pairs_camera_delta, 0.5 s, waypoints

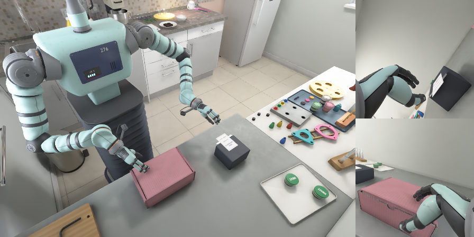R -147 186 767, 56 44 71, 49 51 -70, 62, tips 13 3 105, 18 77 105, 3 78 106. L 184 19 895, 62 76 18, -38 10 92, 26, tips 13 -20 105, 17 -58 105, 4 -58 105. Base. Camera 775, 0 -70 -71

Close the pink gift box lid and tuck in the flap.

R: position x=+1 y=+6 z=+6 rotation rx=+0.2 ry=+0.0 rz=+0.1 grip=-1 thumb thumb_x=+0 thumb_y=+0 thumb_z=+0 index index_x=+0 index_y=+0 index_z=+0 middle middle_x=-1 middle_y=+0 middle_z=+0 | L: position x=+0 y=+0 z=+0 grip=+1 thumb thumb_x=+0 thumb_y=+0 thumb_z=+0 index index_x=+0 index_y=+0 index_z=+0 middle middle_x=+0 middle_y=+0 middle_z=+0 | base forward=+0 left=+0 turn_left=+0.0
